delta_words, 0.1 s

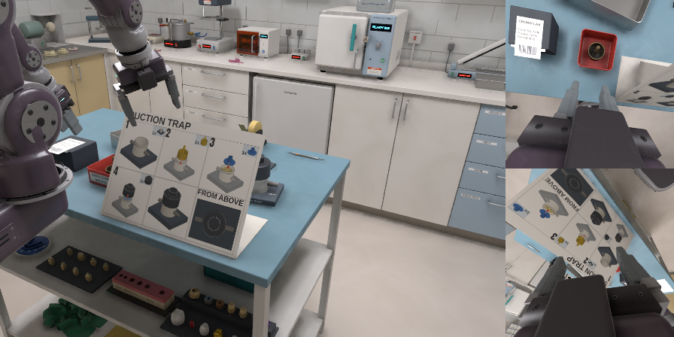R -211 280 866, 13 94 32, -86 27 -44, 94. L -495 400 1062, 20 91 37, 88 0 -47, 40. Base. Camera 613, 1 43 90, 100 -3 0

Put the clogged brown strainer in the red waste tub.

R right 0 tipaway 0 L left 7 up 5 near 9 tipnear 1 B500500500
